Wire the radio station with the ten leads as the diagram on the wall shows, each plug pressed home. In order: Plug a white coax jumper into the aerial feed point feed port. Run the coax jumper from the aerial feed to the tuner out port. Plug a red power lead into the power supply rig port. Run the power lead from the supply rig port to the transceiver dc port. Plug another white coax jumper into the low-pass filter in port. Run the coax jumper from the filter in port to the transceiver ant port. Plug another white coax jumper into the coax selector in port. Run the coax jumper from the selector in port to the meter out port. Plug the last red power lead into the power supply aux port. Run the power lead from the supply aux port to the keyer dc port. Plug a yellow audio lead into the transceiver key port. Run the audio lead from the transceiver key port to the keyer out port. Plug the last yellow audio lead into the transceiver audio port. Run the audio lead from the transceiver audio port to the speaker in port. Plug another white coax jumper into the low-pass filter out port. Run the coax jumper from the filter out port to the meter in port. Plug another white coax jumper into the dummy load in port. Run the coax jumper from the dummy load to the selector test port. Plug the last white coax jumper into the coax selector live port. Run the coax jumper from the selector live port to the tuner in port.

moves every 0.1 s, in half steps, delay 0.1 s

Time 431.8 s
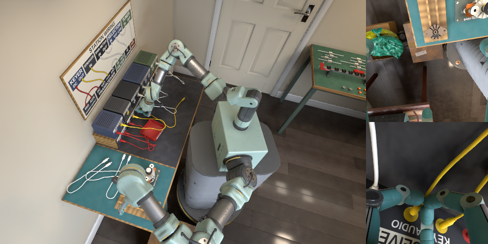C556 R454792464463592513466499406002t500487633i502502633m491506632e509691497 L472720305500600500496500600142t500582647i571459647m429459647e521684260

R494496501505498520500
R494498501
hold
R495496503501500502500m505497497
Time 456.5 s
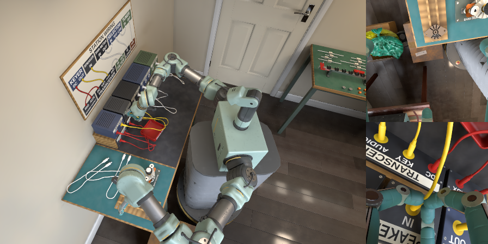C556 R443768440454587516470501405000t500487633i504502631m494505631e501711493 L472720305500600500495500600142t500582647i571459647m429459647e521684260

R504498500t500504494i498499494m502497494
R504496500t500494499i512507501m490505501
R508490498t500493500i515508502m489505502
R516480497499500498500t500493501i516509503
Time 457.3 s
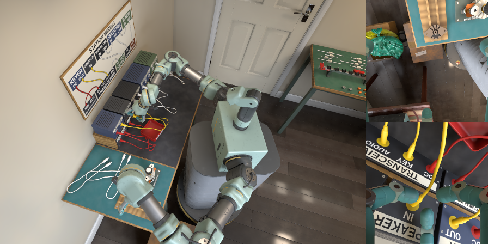C556 R450763437462592512471500404025t500479633i519510633m483510633e502706494 L472720305500600500495500600142t500582647i571459647m429459647e521683260

R608508456492486461500
R619532448496480464500
R626548443497474466500
R627556442496472469500
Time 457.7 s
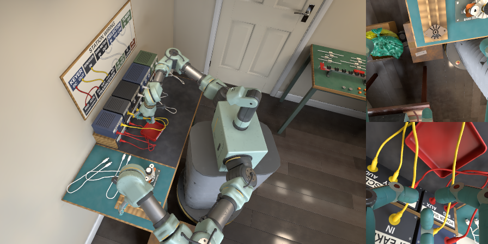C556 R470767429481598506481503402024t500480633i517510633m483510633e501704492 L472720305500600500496500600142t500582647i571459647m429459647e521684260

R624558444495472471500
R615562448494474474500
R587570459494480478500
R555580475495486485500
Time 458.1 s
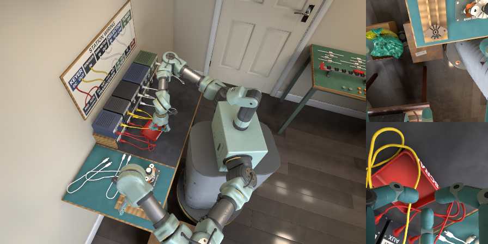C556 R489778420496600501497501400024t500480633i517510633m483510633e497710488 L472720305500600500496500600142t500582647i571459647m429459647e521684260

R524586490
R505584502
R496566506
R496544506e506546504
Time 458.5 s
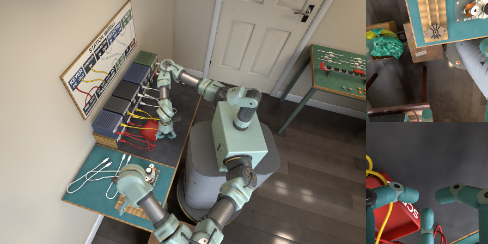C556 R492791418500600500500500400024t500480633i517510633m483510633e496721487 L471720305500600500496500600142t500582647i571459647m429459647e521684260

R497520504
R500508500
R500500500
hold
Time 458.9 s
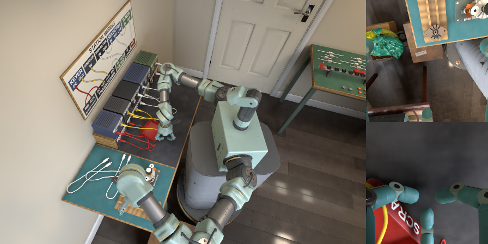C556 R491796419500600500500500400024t500480633i517510633m483510633e497725488 L472720305500600500496500600142t500582647i571459647m429459647e521683260

hold
R497498504
R492498506
R483498511
R478496513
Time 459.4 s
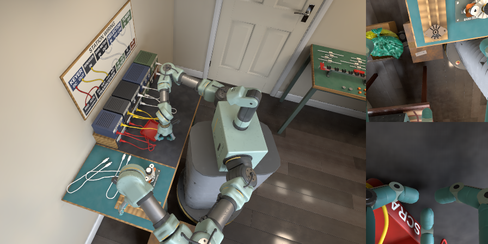C556 R490796420500600500500500400024t500480633i517510633m483510633e497725488 L472720305500600500496500600142t500582647i571459647m429459647e521683260

R475496517
R473496518
R473498518
R474498515
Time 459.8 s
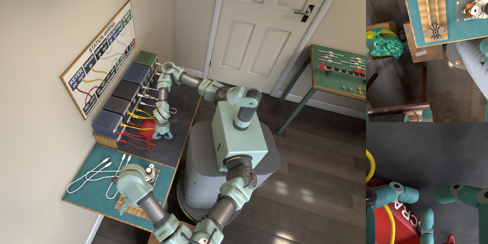C556 R485795422500600500500500400024t500480633i517510633m483510633e499724490 L472720305500600500496500600142t500582647i571459647m429459647e521683260

R479496512t500501500
R488494508
R505490497
R525480488500500500500
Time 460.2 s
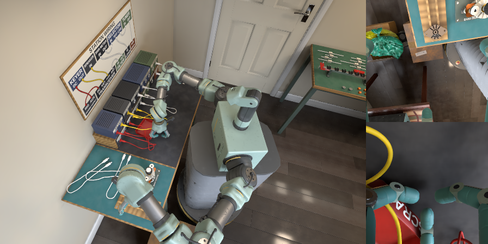C556 R483795424500600500500500400023t500481633i517510633m483510633e499724491 L472720305500600500496500600142t500582647i571459647m429459647e521683260

R533458481
R531432482
R524406486
R520392490
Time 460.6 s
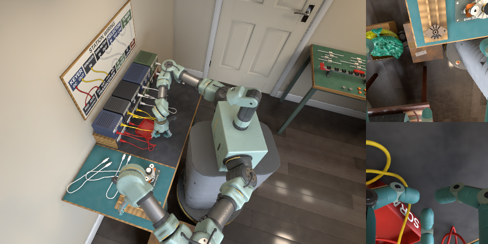C556 R487785421500600500500500400023t500481633i517510633m483510633e498717490 L472720305500600500496500600142t500582647i571459647m429459647e521683260

R518384491
R517386494
R514400493
R511422495
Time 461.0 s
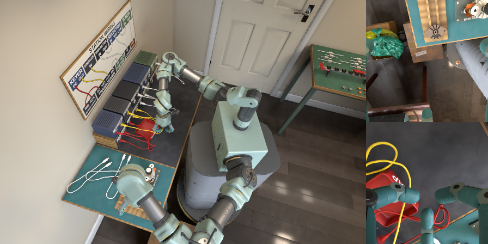C556 R490767420499600500500500400023t500481633i517510633m483510633e499701489 L472720305500600500496500600142t500582647i571459647m429459647e521683260

R507452496
R504476500
hold
hold
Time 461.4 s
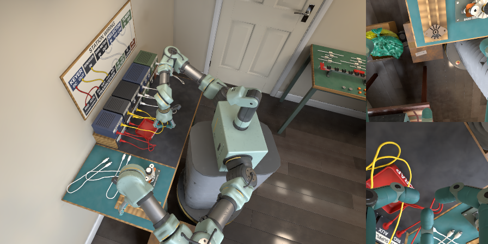C556 R491761419500600500500500400023t500481633i517510633m483510633e500696489 L471720305500600500496500600142t500582647i571459647m429459647e521683260

hold
hold
R489500492500512500500
R475504481500526500500
R451510464500550500500e470502457
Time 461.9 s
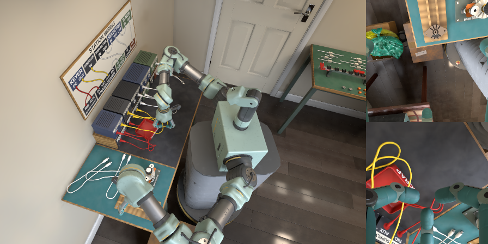C556 R488761417500600500491500400023t500481633i517510633m483510633e499696487 L472720305500600500496500600142t500582647i571459647m429459647e521683260

R432514449500568500500e460504442
R417518436500584500500
R408520431500592500500
R407522430501596502500
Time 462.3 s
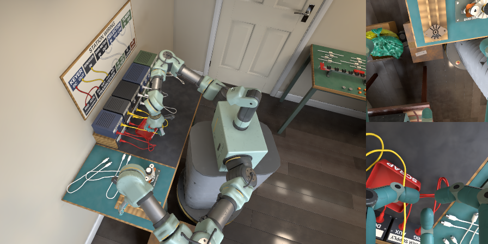C556 R476764408501600500451501413023t500481633i517510633m483510633e492696476 L471720305500600500496500600142t500582647i571459647m429459647e521683260

R407522432501598502500
R408520431501596502500
R406520431499596503500
R406520431499596503500
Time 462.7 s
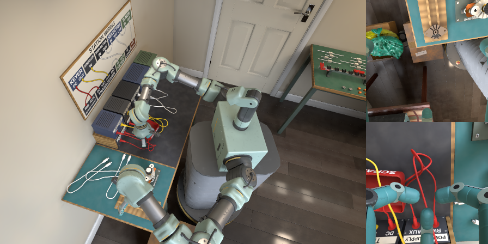C556 R457769394501600501408501460023t500481633i517510633m483510633e485694459 L472720305500600500496500600142t500582647i571459647m429459647e521683260

R406520431499596503500
R409518433499594503500
R415518437499588503500
R433514450499572503500
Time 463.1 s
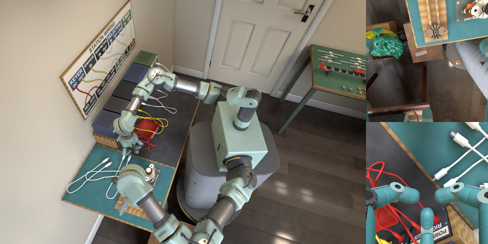C556 R441773383501600500401501514023t500481633i517510633m483510633e482696441 L471720305500600500496500600142t500582647i571459647m429459647e521683260

R453508463499552503500
R475504481499530503500
hold
hold
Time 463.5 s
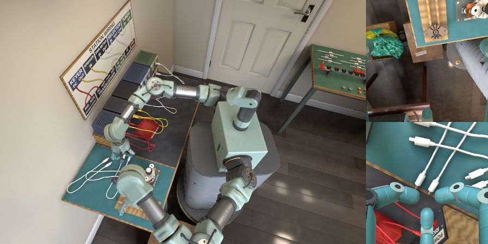C556 R437774379500600500405500531023t500481633i517510633m483510633e481698432 L472720305500600500496500600142t500582647i571459647m429459647e521683260

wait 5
R502496504
hold
hold
R504510503
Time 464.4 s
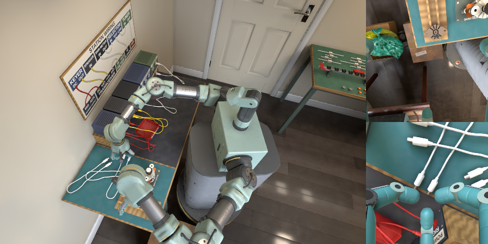C556 R436774379500600500405500531023t500481633i517510633m483510633e481698432 L472720305500600500496500600142t500582647i571459647m429459647e521683260

R504524505500498500500
R505550506499496498500
R505568506499494498500
R505582506
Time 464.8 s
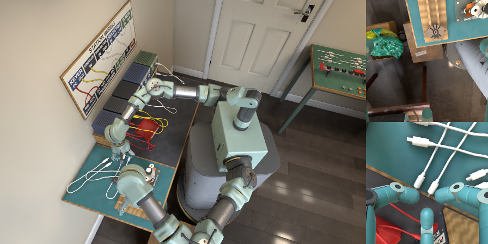C556 R437779380500600500405500530023t500481633i517510633m483510633e480703433 L472720305500600500496500600142t500582647i571459647m429459647e521683260

R504580504500496500500
R504566504
R504550503
R504538503499498503500
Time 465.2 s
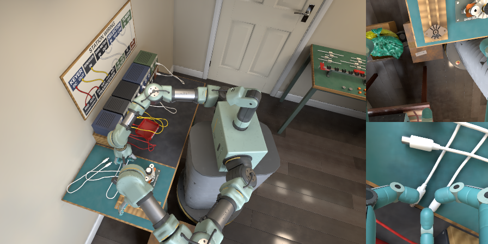C556 R437792380501600500404501528023t500481633i517510633m483510633e479711432 L471720305500600500496500600142t500582647i571459647m429459647e521683260

R503530501
R503522501
R501512502500500500500
hold
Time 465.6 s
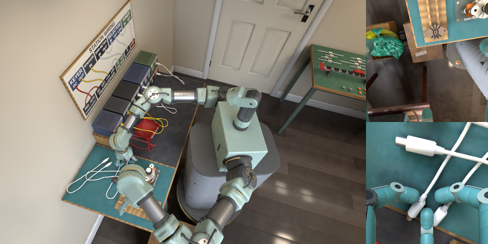C556 R437798380500600500404500527023t500481633i517510633m483510633e479714432 L472720305500600500496500600142t500582647i571459647m429459647e521683260

R504502503
Rt500499500
hold
hold
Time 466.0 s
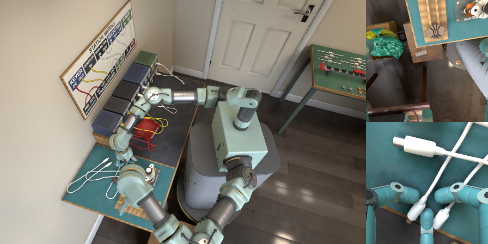C556 R437798380500600500404500527023t500481633i517510633m483510633e479714432 L472720305500600500496500600142t500582647i571459647m429459647e521683260

hold
Ri501501500m499501500
Rt500502500i498499500m502499500
Rt500505500i496498500m504498500
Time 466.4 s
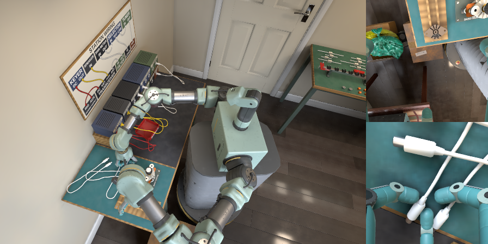C556 R437798380500600500404500527023t500480632i517510632m483510632e479714432 L472720305500600500496500600142t500582647i571459647m429459647e521683260

hold
Rt500504500i496498500m504498500
Rt500498500i496498500m499500500
Ri496498500
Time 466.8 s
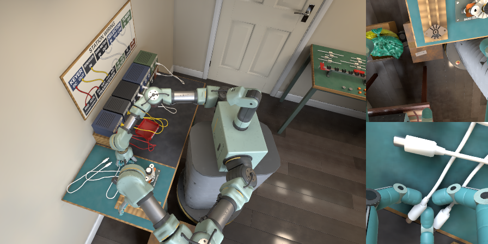C556 R437798380500600500404500527015t500484633i513508632m486509633e479714432 L472720305500600500496500600142t500582647i571459647m429459647e521683260

R503500501i496498500
Ri496498500
Ri496498501
Ri496498501
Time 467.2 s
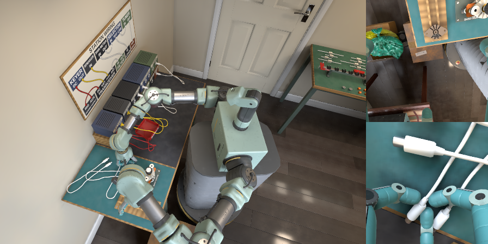C556 R437798380500600500404500527014t500482632i508505632m485509632e479714432 L472720305500600500496500600142t500582647i571459647m429459647e521683260

Ri496497500
Ri496497500
Ri496497500
Rt500501500i500499500m501500500
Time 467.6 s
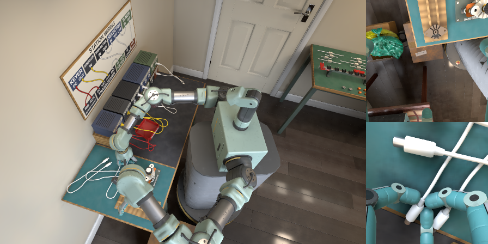C556 R437798380500600500404500527010t500482632i503502632m485509632e479714432 L472720305500600500496500600142t500582647i571459647m429459647e521683260

Rt500505498i495497496m506497497
Rt500509495i491495491m511494493
Rt500511494i488493489m513493491
R501494502t500507497i492494493m507496496
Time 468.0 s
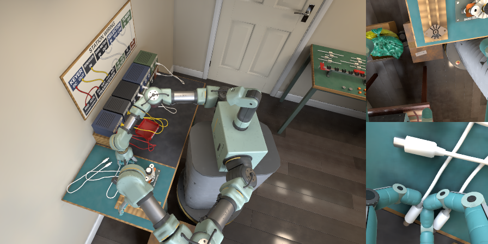C556 R437799380500600500404500527003t500485631i501502630m490506629e479715432 L472720305500600500496500600142t500582647i571459647m429459647e521683260

R501486502i493494495
R501474502
R504464503
R504456503
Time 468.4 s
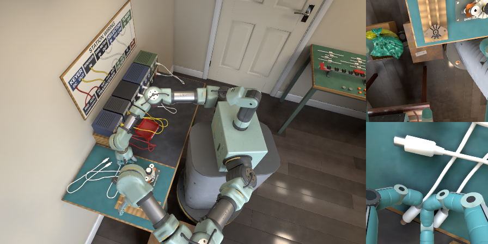C556 R437796380500600500404500527003t500485632i501502631m490506630e479713432 L472720305500600500496500600142t500582647i571459647m429459647e521683260

R503452501
R503462501
R501476502
R502490504
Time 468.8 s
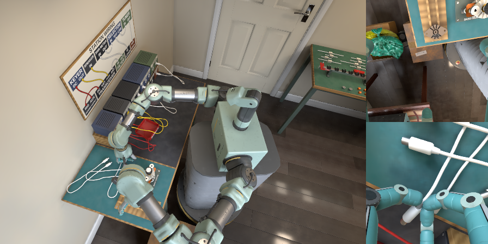C556 R437790380500600500404500527003t500485632i501502631m490506630e479709433 L472720305500600500496500600142t500582647i571459647m429459647e521683260

hold
hold
hold
R504496503
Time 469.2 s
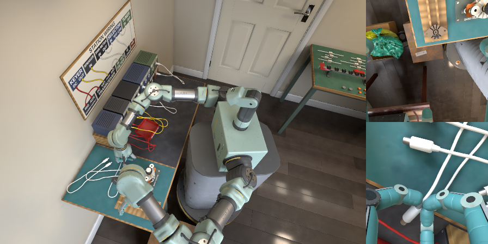C556 R437789380500600500404500527003t500485632i501502631m490506630e479708433 L471720305500600500496500600142t500582647i571459647m429459647e521683260

R505486502t500510494i488492489m510494493
R507472501t500512493i486491487m512493491
R512448501499494503500
R516424505500486504500i486490487m513493491
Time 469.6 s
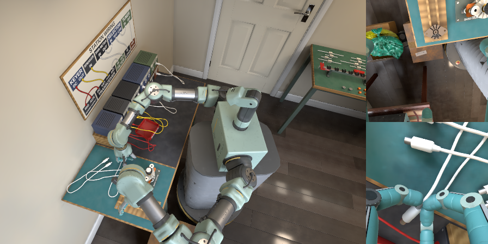C556 R438786380500600500404500527002t500487631i500502631m490505630e479706434 L471720305500600500496500600142t500582647i571459647m429459647e521683260

R520398514503468510500t500511493m513493490
R527380523507450514500e518416531
R528372535513430518500t500512493
R532370542518414522500
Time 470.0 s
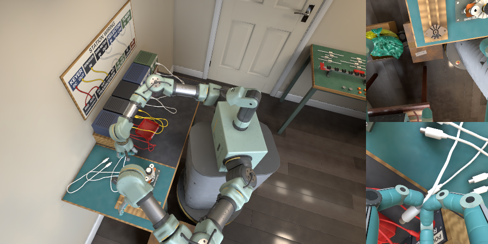C556 R441770382494600502400494507001t500487632i500502631m490505631e483692440 L471720305500600500496500600142t500582647i571459647m429459647e521683260

R531372549523404524500
R532372551529398523500i485490486
R530374552536400523500
R527372549539402521500t500513491i484488484m515491488
